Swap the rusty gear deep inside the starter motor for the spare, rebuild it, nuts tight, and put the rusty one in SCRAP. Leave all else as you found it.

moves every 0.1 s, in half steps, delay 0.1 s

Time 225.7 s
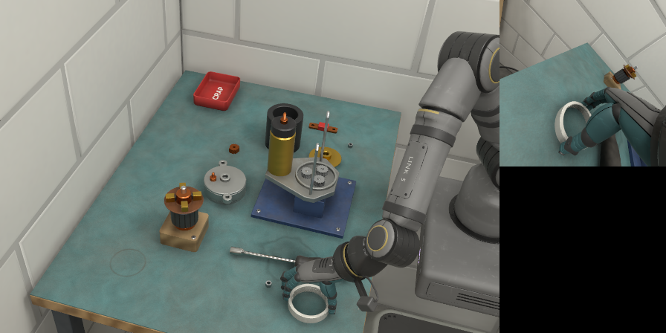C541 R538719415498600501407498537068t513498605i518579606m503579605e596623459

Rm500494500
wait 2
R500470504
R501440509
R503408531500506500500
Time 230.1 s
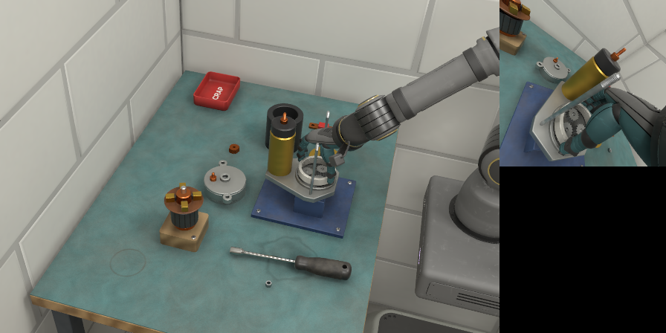C541 R544699481499600503438497578068t513498605i518578606m504578605e630612463

R499514502
R499510502
hold
hold
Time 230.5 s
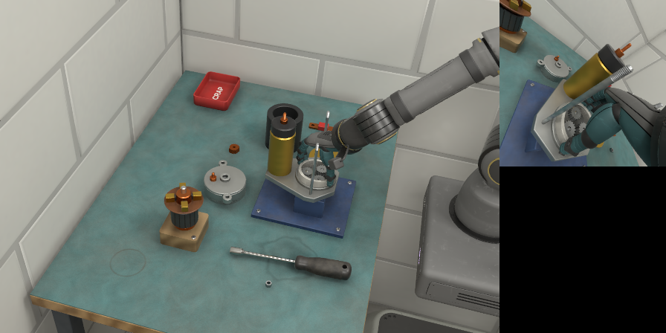C541 R544701481499600503438497578068t512498605i518578605m504579605e628612464

hold
Rt501511501i500492501m500496500
Rt500504500i500497500m500499500
R500500500t500499500i500501500m500501500
Rt500499500i500501500m500501500
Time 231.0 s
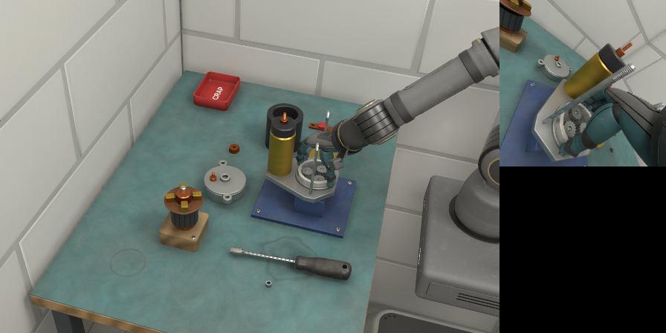C541 R544702481499600503438497578069t512497604i518578605m504579605e628612464

Rt500498500i500502500m500502500
R499496502t500498500i500502500m500503500
R499480502t500495499i500507500m500508500
R499460502t500494499i500507499
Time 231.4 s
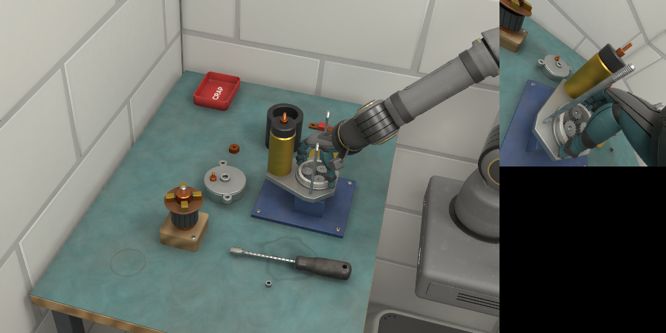C541 R544701481499600503438497578075t512494604i518581605m503582605e628612464

R499434502t501497499i500506499
R499418502
R499416502m500501500
R500426500
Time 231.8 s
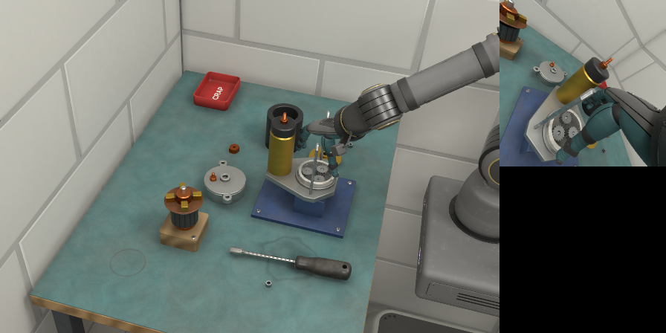C541 R544692481499600503438497578081t513490603i518589604m503588605e633612461

R500452500
R499474502
hold
hold
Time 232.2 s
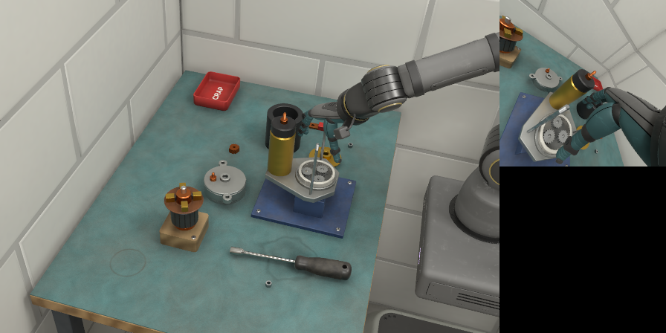C541 R544684481499600503438497578081t513490603i518589604m503588606e637612460

hold
hold
R500476504500496500500t500506502i500496501m500495500
R502452511500490500500t500512502i500490501m500490500
R506438524498478499500t500512501i500489501m500489500
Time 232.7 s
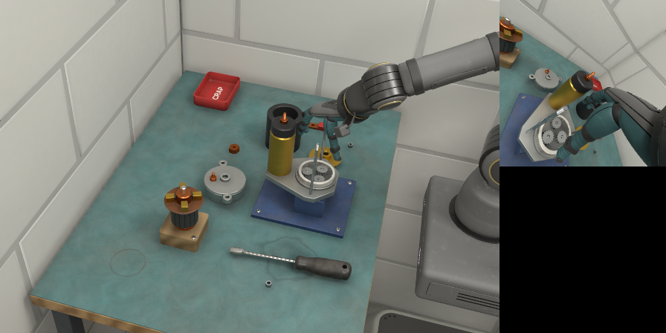C541 R544682481499600503437497578081t513493604i518586605m503586606e638612460

R509442538499466497500t500510500i500488500m500489500
R514458548499458497500i500496500m500495500
R514480552498452499500t499503499i500496500m500495500
R516508555498450499500i500497500m500497500
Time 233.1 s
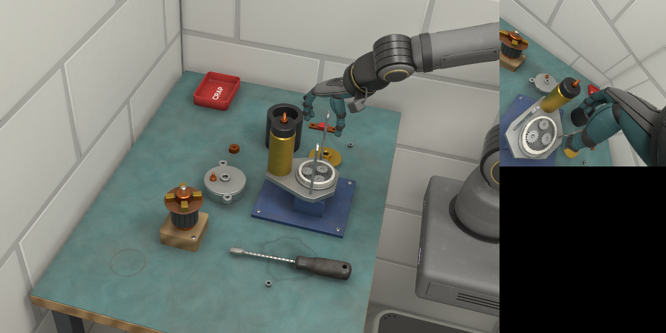C541 R546674487500600502425498566057t513505605i518575606m504575606e643613459

R516530555500450500500t500501500i500499500m500499500
R516550555500450500500t500506500i500497500m500498500
R516562555500450500500t500501500i500499500
R517570556500450500500t500502500i500496500m500497500
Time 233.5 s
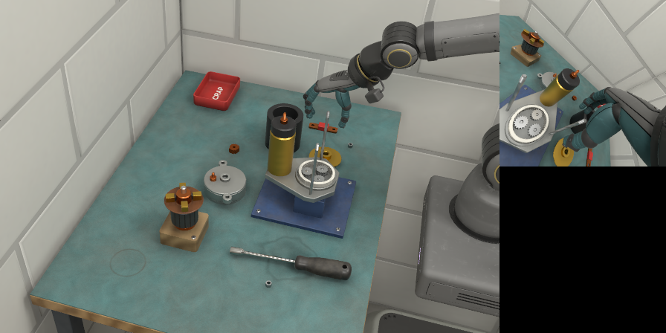C541 R549679495499600501410499543051t513508605i518572606m504572606e647613463

R517574556500450500500t500498500i500500499m500499500
R517578558500450500500i500501500
R517582556501450498500m500501500
R517586558501450498500i500501500
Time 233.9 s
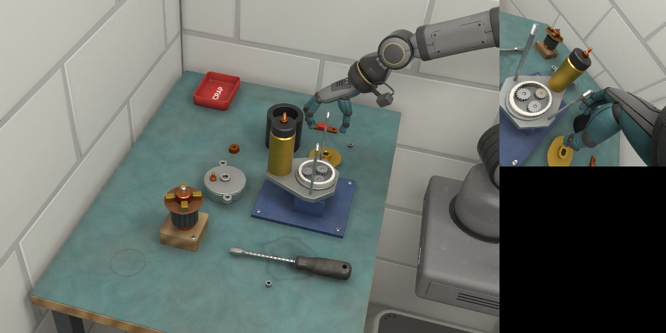C541 R551690503499600500402499517051t513507605i518571605m504571606e644613471

R520590555500450496500e401494518
R518578549499456497500e348496460
R510556547504464501500e325508426
R501540543506470507500
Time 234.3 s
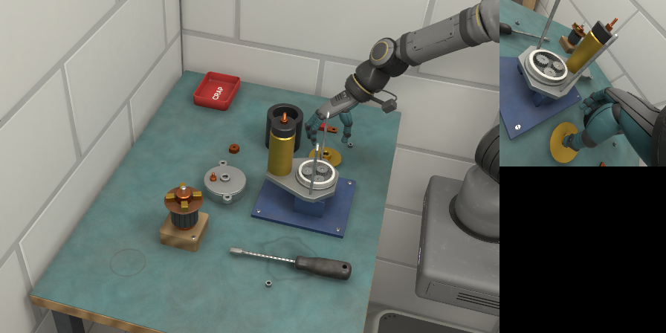C541 R555704510504600497400503492052t513507605i518572605m504571606e631612476

R499540536505476508500
R500552528502480505500
R504550518499486502500
R503536510
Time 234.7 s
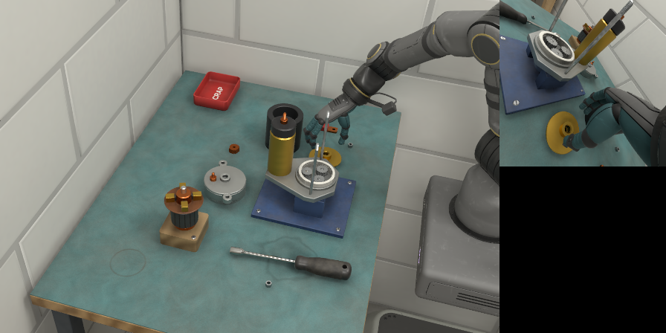C541 R555711515500600500402500479052t513507605i518572605m504572606e608615468

hold
hold
hold
hold
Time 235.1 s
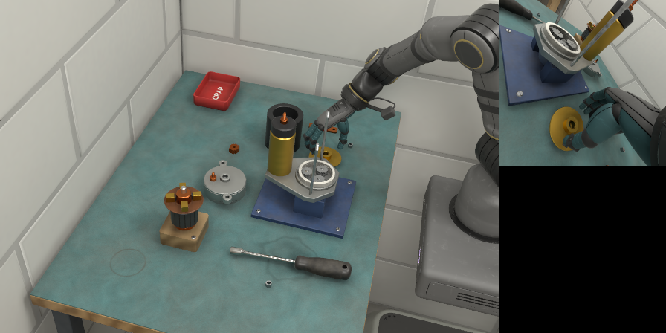C541 R555714516500600500403500476052t513507605i518572605m504572606e603618469

R499510502i500497500m500497499
R499520502t500502499i500495500m500495499
R499526502i500495500m500495500
R497526501t500503499i500495500m500495500
R499518502t500505500i500495500m500496500
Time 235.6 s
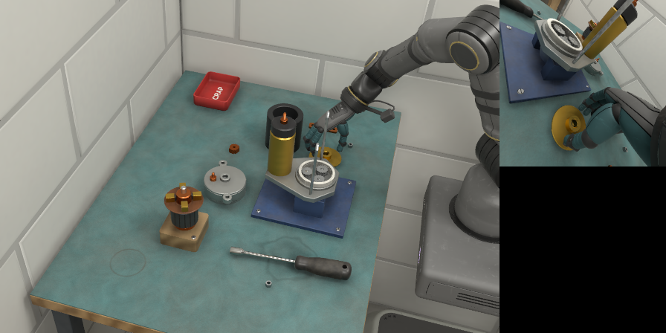C541 R555716516500600500403500476046t513508604i518568605m504567605e601619469

Rt500505500i500495500m500495500
R499504502t500505500i500495500m500495500
R500502500t500504500i500495500m500496500
Rt500504500i500495500m500495500
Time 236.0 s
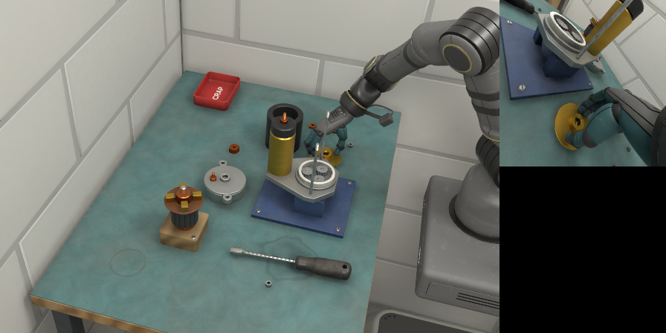C541 R555719516500600500403500476036t513513604i518562605m504562605e599620470

Rt500504500i500495500m500496500
Rt500504500i500495500m500496500
Rt500504500i500495500m500496500
Rt500504500i500495500m500496500
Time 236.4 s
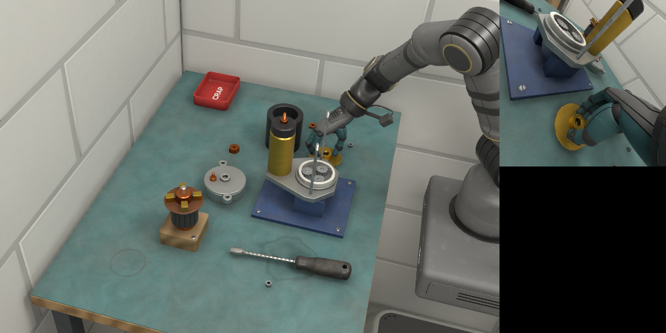C541 R555719516500600500403500476027t513518604i518557605m504557605e599620470

Rt500504500i500495500m500496500
Rt500504500i500494500m500496500
Rt500499500i500499500m500498500
Rt500506499i500495498m500499499
Rt501514496i499491496m500497498
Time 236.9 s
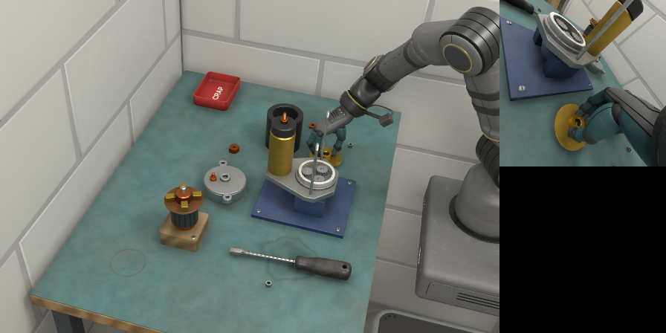C541 R555719516500600500403500476021t513520605i518554606m504553606e599620470

Rt502521494i499488496m500495498
hold
Ri500487496m500495498
Rm500495498
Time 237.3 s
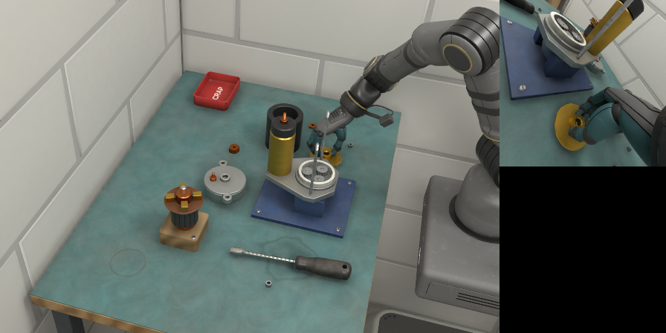C541 R555719516500600500403500476018t512522604i517553605m503552605e599620470

hold
hold
R498474499500502500500
R497448497500504500500
